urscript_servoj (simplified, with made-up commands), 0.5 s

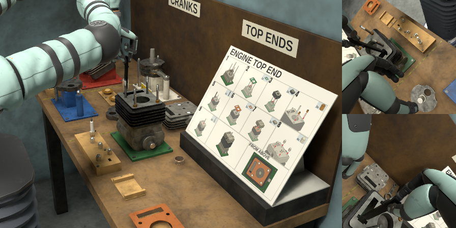R joints 108 6 -70 65 91 -107 115, 531 165 1056, 2 0 -100, 100 -1 2, 0, tips 13 31 104, 14 45 106, 5 38 53. L joints 100 72 -88 85 -94 97 91, 517 305 1032, -2 44 -90, 2 90 44, 48, tips 13 -9 105, 20 -70 105, 5 -70 105. Torso joints 239. Base. Camera 71 -991 1477, 42 79 -44, 89 -46 2
right: servoj([1.8812, 0.1099, -1.2147, 1.1274, 1.5851, -1.8618, 1.9989])
right: rq_move(255)
right: set_thumb([0.013, 0.031, 0.104])
right: set_index([0.014, 0.045, 0.106])
right: set_middle([0.005, 0.038, 0.053])
left: servoj([1.7507, 1.2629, -1.5357, 1.4922, -1.6367, 1.6942, 1.5942])
left: rq_move(103)
left: set_thumb([0.013, -0.009, 0.105])
left: set_index([0.020, -0.070, 0.105])
left: set_middle([0.005, -0.070, 0.105])
set_torso([0.239])
set_base([0.000, 0.000, 0.0000])

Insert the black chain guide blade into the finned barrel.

right: servoj([1.8383, 0.1054, -1.2778, 1.1893, 1.5015, -1.8496, 2.1124])
right: set_thumb([0.014, 0.038, 0.102])
right: set_index([0.015, 0.037, 0.103])
left: set_thumb([0.012, -0.009, 0.105])
left: set_index([0.020, -0.069, 0.105])
left: set_middle([0.006, -0.070, 0.105])
